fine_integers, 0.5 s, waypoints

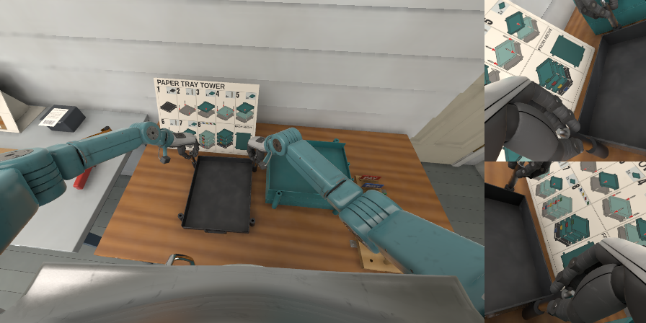R 540 -38 91, 0 0 -100, 79 62 0, 7, tips 15 35 125, 24 56 125, 6 58 126. L 550 219 92, 0 0 -100, -71 70 0, 8, tips 16 -34 124, 24 -57 125, 7 -58 125. Base. Camera 103 2 718, 56 2 -83, 3 -100 0
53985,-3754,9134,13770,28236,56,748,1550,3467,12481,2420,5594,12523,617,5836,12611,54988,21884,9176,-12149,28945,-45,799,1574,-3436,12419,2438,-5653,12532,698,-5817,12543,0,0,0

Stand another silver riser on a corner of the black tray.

53865,-3646,8338,13646,28321,-80,0,1541,3743,12383,2394,5510,12493,610,5538,12501,54982,21883,8357,-12200,28916,-34,0,1561,-3801,12319,2402,-5537,12507,677,-5517,12429,-29,-41,-2
